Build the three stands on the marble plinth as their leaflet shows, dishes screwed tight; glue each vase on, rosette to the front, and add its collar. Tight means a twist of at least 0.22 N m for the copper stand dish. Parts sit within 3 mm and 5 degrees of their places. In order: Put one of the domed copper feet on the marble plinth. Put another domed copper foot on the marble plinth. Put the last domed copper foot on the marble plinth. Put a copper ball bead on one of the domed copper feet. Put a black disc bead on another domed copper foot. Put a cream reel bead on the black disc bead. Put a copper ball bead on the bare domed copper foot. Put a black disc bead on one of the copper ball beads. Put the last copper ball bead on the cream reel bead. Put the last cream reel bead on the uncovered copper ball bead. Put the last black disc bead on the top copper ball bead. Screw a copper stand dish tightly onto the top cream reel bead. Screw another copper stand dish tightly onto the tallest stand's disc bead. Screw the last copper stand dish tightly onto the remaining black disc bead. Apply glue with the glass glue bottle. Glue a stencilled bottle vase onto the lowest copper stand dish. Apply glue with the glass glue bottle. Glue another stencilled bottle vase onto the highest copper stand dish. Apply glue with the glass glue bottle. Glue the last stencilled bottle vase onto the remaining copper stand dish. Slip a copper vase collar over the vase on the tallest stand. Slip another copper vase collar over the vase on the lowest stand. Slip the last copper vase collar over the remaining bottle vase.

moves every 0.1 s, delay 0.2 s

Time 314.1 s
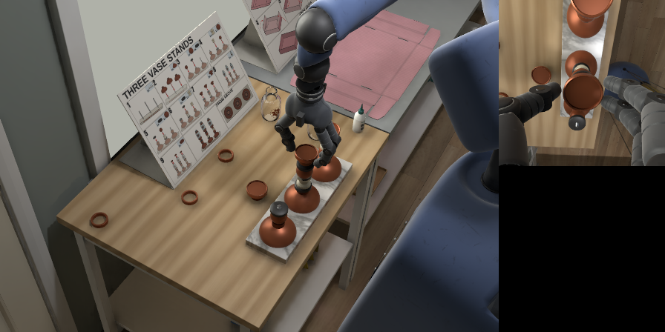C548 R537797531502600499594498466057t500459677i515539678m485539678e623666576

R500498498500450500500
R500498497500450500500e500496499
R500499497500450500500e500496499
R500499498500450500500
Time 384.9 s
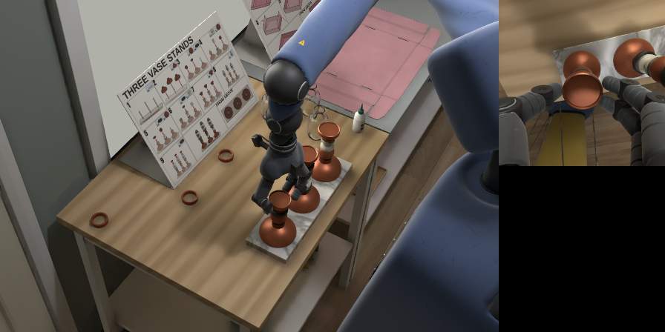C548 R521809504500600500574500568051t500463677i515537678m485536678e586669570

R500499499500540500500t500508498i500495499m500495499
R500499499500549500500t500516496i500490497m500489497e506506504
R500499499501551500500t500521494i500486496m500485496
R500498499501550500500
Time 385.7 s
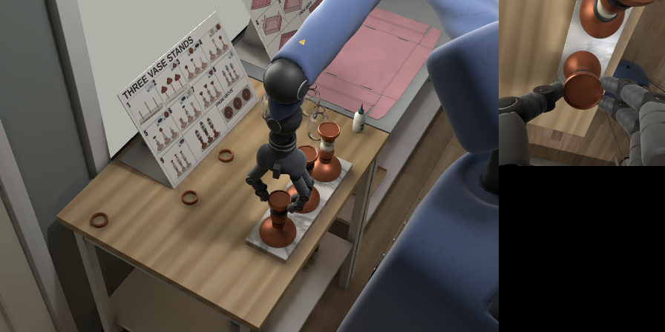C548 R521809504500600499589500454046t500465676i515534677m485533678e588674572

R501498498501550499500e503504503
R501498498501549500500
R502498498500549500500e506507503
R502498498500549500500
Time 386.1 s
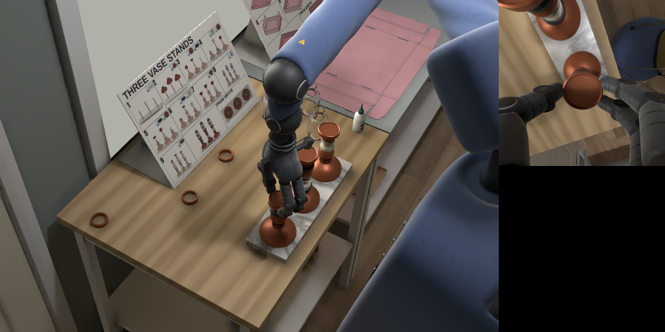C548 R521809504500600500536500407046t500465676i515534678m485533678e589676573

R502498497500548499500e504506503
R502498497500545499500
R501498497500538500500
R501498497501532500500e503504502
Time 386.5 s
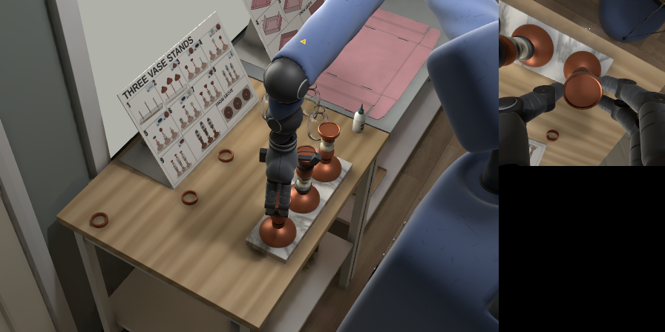C548 R521809505500600499468499405046t500465676i515533678m485533678e590678574

R501498497500530499500
R501498497500525499500
R501498497500514500500
hold
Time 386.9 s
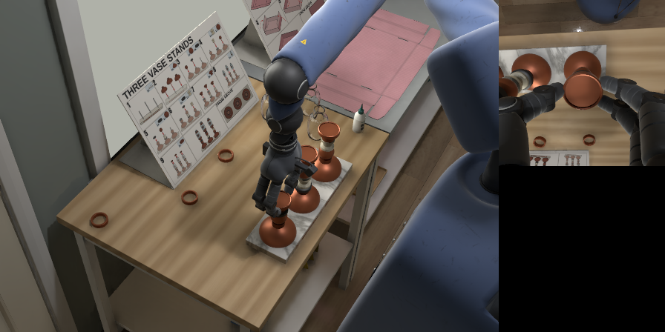C548 R521809504500600499432500427046t500465676i515533678m485533678e590680575

hold
Rt500516496i500489498m500488498
R501497497t500506499i500496499m500495499
Rt500499500i500501500m500501500
R501495497t500498500i500502500m500502500
R502485498t500497500i500503500m500503500e507487499
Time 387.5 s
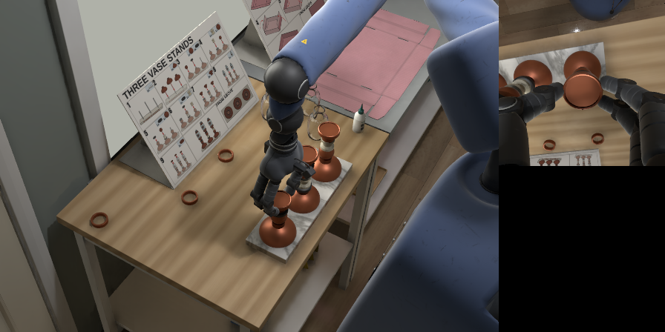C548 R521809504500600500429499429048t500463677i515534678m485534678e590680575

R504474501499499500500t500497500i500504500m500504500e515479498
R513467509495496501500t500496500i500505500m500505500e543475503
R523466516491492501500e569483510
R530471522488490502500m500502500e583496512
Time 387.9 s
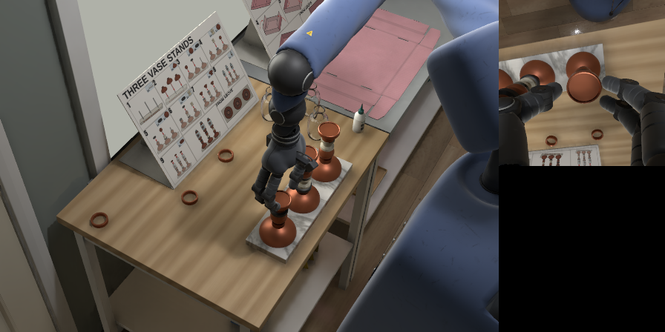C548 R524800505499600497431497428056t500460677i515538678m485539678e598672574

R532478524487489502500
R533483525486489502500
R532485526487489503500
R532486527488489506500e577516496
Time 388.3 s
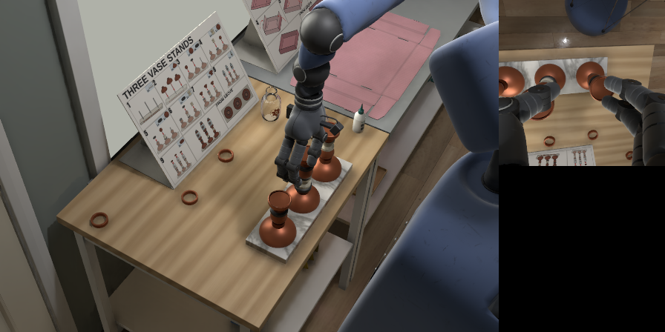C548 R535791514498598482441484421060t500458677i515540678m485541678e623671578

R532488527488488507500e576516494
R534490530487488509500e574521490
R534493535487488511500e570524487
R535496539488487514500e567526484
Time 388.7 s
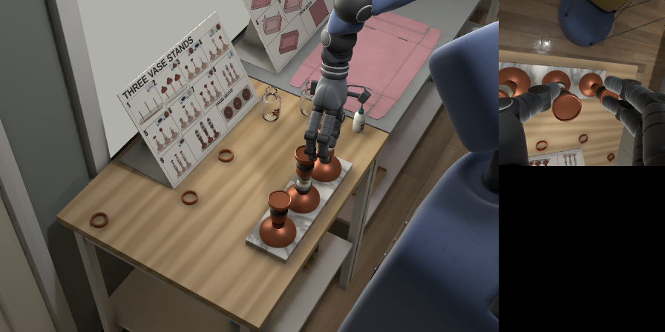C548 R551785527492592461460461417060t500458677i515540678m485541678e663680576

R537500543489487518500e565528480
R537504546491487522500e562530478
R536510549493488525500e552528478
R534514551495488526500
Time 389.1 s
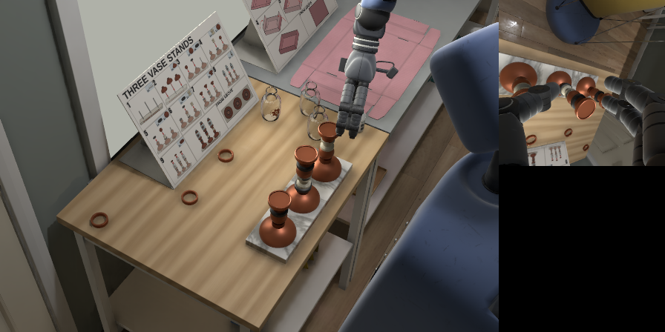C548 R566785545478580445489442420060t500458677i515540678m485541678e691691567

R531519552499490526500
R528524552503492527500
R524527551506493527500
R522530550508494526500
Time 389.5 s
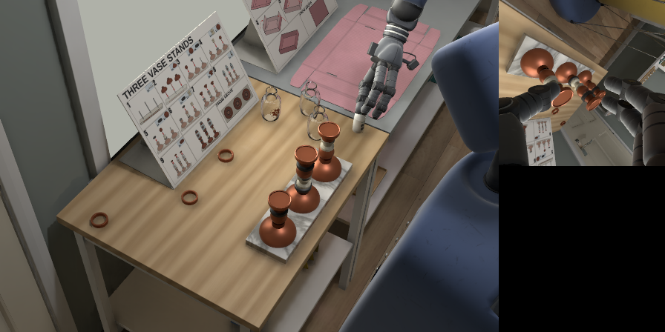C548 R579793568458566438524442422060t500458677i515540678m485541678e705701560

R519533550511495524500e502510499
R517535549514496523500e500508501
R514536548516497522500
R512538546516498521500
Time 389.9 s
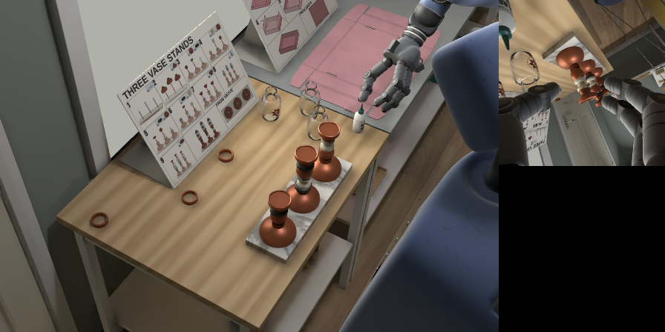C548 R588806590442556442548466419060t500458677i515540678m485541678e707706559

R509540540515498518500
R507538530512499514500
R503532516508500508500
R500522505
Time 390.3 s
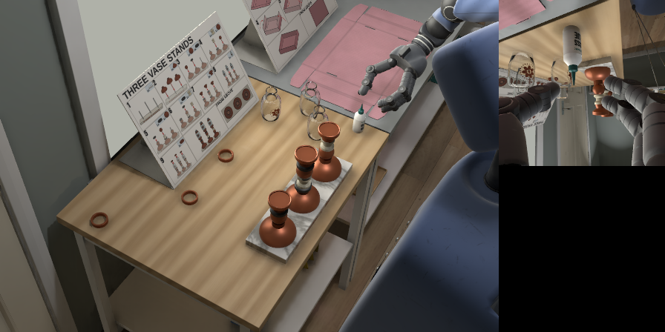C548 R592821606431551448557493418060t500458677i515540678m485541678e705710561

R497510499
hold
hold
R499498499500501500500
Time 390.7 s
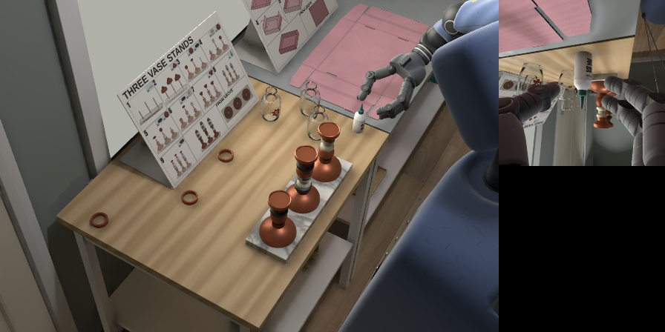C548 R593829609429550451557500418060t500458677i515540678m485541678e702715563

hold
hold
hold
hold
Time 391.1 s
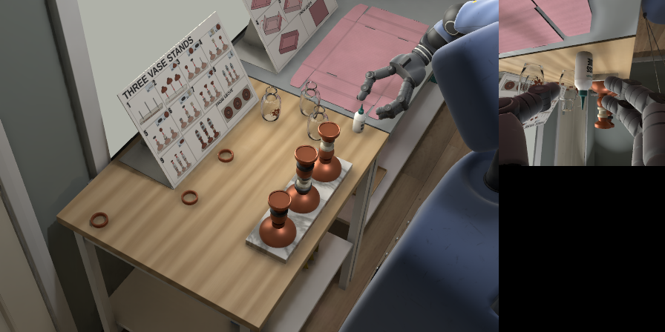C548 R593829609428550451556500417060t500458677i515540678m485541678e702715563

R499497499
hold
R500497499
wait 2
R493506494t500502500i500499500m500499500
R487514489t500505500i500495500m500495500
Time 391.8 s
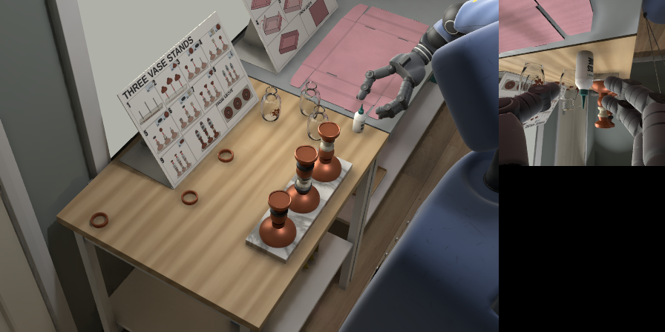C548 R593829609428550451556500417060t500458677i515540678m485541678e702715563

R485516487
R487514489t500505500i500496500m500495500
R489513490t500505500i500496500m500495500
R490511491501500500500t500503500i500498500m500498500
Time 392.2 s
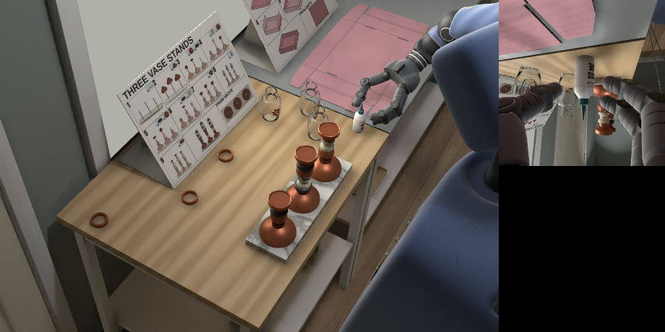C548 R588835606429550451556499417052t500462677i515536678m485537678e699718564

R493505494t500508498i500493499m500494499
Rt500502500i500499500m500498500
Rt500507498i500495499m500494499
Rt500497501i500501501m500501501
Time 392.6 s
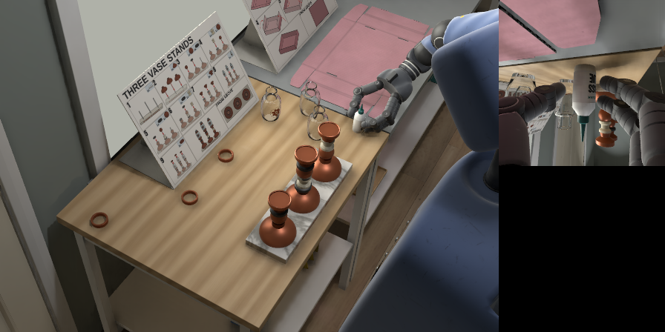C548 R584839603429550451557500418040t500469676i515531677m485532678e698719565

Rt500502501i500497501m500497501
Rt500502502i500497501m500496501
R500499498t500504500i500495500m500495500
Rt500505500i500495500m500494500
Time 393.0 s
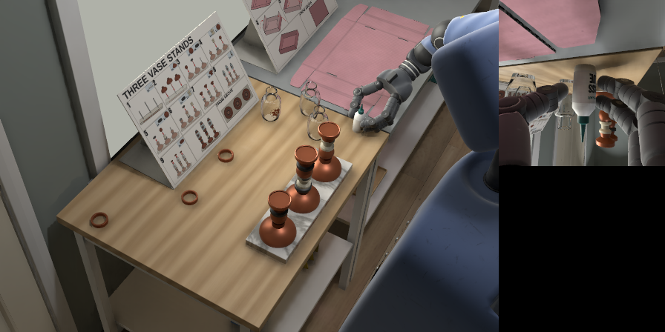C548 R584839603428550451556500417039t500469676i515531678m485530678e698719565

Rt500506500i500495500m500494500
R500498499t500505500i500495500m500494500
Rt500502499i500498499m500498499
Rt500505498i500496499m500496498
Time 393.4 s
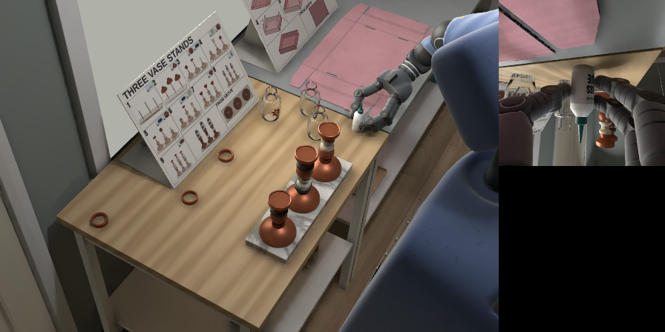C548 R584839603428550451556500417027t500475677i515525679m485524679e698719565

Rt500509496i500494497m500493497
hold
R500496498t500510497i500493498m500492498
R500485497t500509497
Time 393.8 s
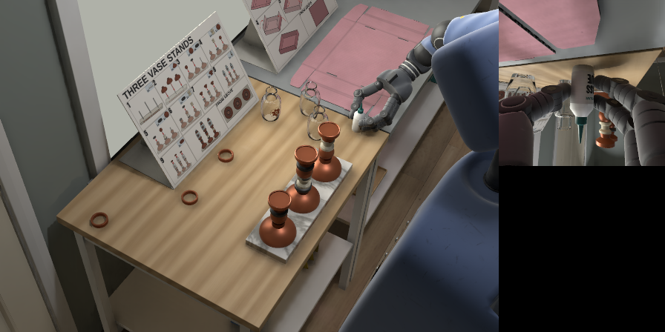C548 R584839603428550451556500417026t500475676i515524678m485523678e698719565

R499472493499500499500
R497461481491502493500
R495456468483503487500
R493455458479504484500
